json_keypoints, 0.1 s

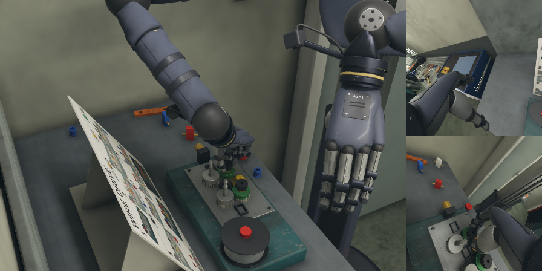R 227 -293 975, 0 0 -100, -96 28 0, 19, tips 14 29 124, 24 63 126, 6 63 125, -9 40 58, -21 40 53. L 503 -78 1239, 0 0 -100, -100 0 0, 96, tips 15 12 123, 21 -106 124, 4 -106 125, -13 -107 122, -28 -104 102. Camera 1074 -126 1739, -76 -20 -62, -26 97 0
{"right": {"points": [227.0, -292.7, 1094.6, 245.4, -298.8, 974.5, 207.8, -287.7, 974.6], "thumb": [14.4, 29.0, 124.3], "index": [23.9, 63.1, 125.9], "middle": [5.5, 63.4, 124.8], "ring": [-9.4, 40.0, 58.4], "little": [-21.1, 39.7, 52.9]}, "left": {"points": [503.3, -78.1, 1358.5, 445.2, -78.1, 1238.6, 561.2, -78.1, 1238.5], "thumb": [15.0, 12.0, 123.1], "index": [21.1, -105.6, 124.2], "middle": [4.0, -106.2, 125.3], "ring": [-12.6, -106.9, 121.5], "little": [-28.2, -104.4, 102.2]}}

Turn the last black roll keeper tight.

{"right": {"points": [226.0, -293.9, 1095.4, 236.5, -298.6, 975.3, 215.0, -287.5, 975.4], "thumb": [17.0, 49.2, 117.4], "index": [22.2, 52.6, 121.8], "middle": [5.5, 55.0, 121.3], "ring": [-9.4, 40.1, 58.1], "little": [-20.9, 40.3, 52.0]}, "left": {"points": [502.9, -77.9, 1358.7, 444.8, -77.9, 1238.7, 560.8, -77.9, 1238.7]}}
